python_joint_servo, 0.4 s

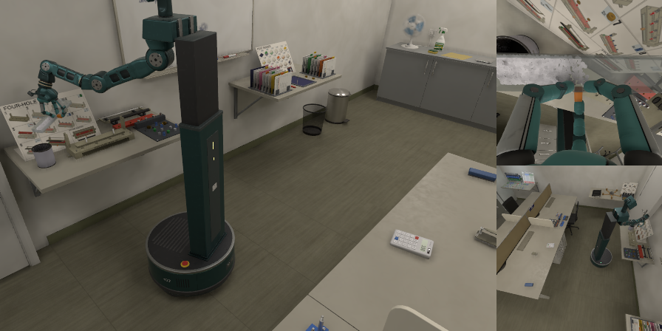R joints -14 60 49 23 -92 124, 653 153 218, -1 -21 -98, -28 -94 21, 27, tips 0 -18 150, 15 9 150, -25 15 153. Torso joints 675. Base. Camera -908 1329 950, 32 -79 -52, -92 -39 2
arm.servo_j([-0.239, 1.052, 0.856, 0.398, -1.607, 2.156])
arm.gripper.move(0.027)
arm.move_thumb(0.000, -0.018, 0.150)
arm.move_index(0.015, 0.009, 0.150)
arm.move_middle(-0.025, 0.015, 0.153)
torso.move(0.675)
base.move(0.000, 0.000, 0.000)

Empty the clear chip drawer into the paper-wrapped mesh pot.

arm.servo_j([-0.275, 1.025, 0.758, 0.328, -1.499, 2.107])
arm.gripper.move(0.012)
arm.move_thumb(0.000, -0.010, 0.146)
arm.move_index(0.002, 0.001, 0.143)
arm.move_middle(-0.003, 0.002, 0.143)
